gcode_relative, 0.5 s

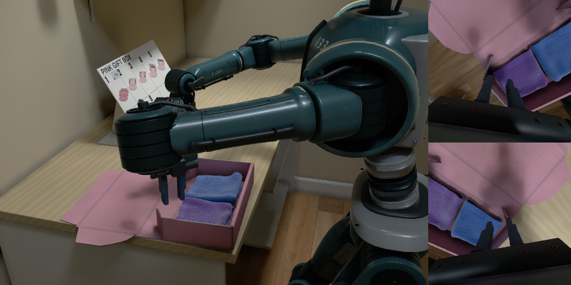R 468 -75 896, -2 -1 -100, 81 -58 -1, 28. L 417 124 899, 2 0 -100, -68 -73 -1, 29. Base. Camera 42 874 1441, 31 -84 -44, -94 -33 -2

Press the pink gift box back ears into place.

T1 G91 G1 X5.8 Y-12.5 Z-17.2 A0.9 B-1.3 C10.2 S28.4
T2 G91 G1 X31.4 Y8.9 Z-20.1 A-0.1 B1.5 C-10.5 S29.4
